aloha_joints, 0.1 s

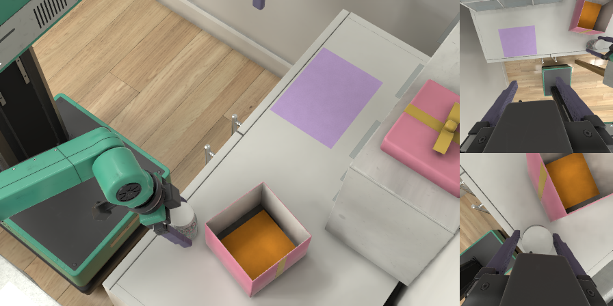R joints 59 42 -76 111 59 -71 22, 501 -59 36, 26 26 -93, 72 -70 0, 68. L joints -26 139 48 89 133 -99 34, 453 257 352, 0 0 -100, 0 -100 0, 80. Torso joints 682. Camera 824 -370 1150, -27 38 -89, 80 61 1
[-0.451, 2.427, 0.837, 1.552, 2.326, -1.729, 0.589, 1.00, 1.037, 0.739, -1.324, 1.946, 1.025, -1.241, 0.375, 0.85, 0.682]

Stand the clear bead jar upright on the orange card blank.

[-0.452, 2.428, 0.837, 1.551, 2.326, -1.729, 0.589, 1.00, 1.037, 0.739, -1.323, 1.945, 1.026, -1.242, 0.375, 0.50, 0.682]
